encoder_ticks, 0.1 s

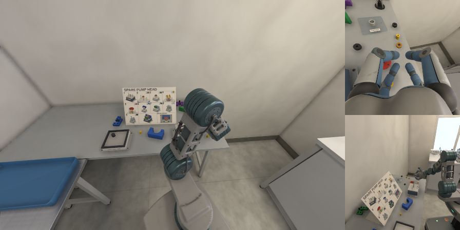R joints 3 87 12 141 -32 -17 84, 391 -422 949, 49 -64 -59, -87 -30 -40, 29, tips 0 -24 158, 24 0 157, 0 24 157, -24 0 157. Torso joints 575. Base. Head -28 41. Camera 14 123 1555, 66 -36 -66, -48 -88 0
2086,3041,2187,3655,1688,1851,3005,29,0,-24,158,24,0,157,0,24,157,-24,0,157,575,0,0,2048,1724,2514

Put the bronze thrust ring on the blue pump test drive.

2086,3020,2183,3638,1717,1874,3035,29,0,-24,157,24,0,157,0,24,158,-25,0,157,575,0,0,2048,1724,2514
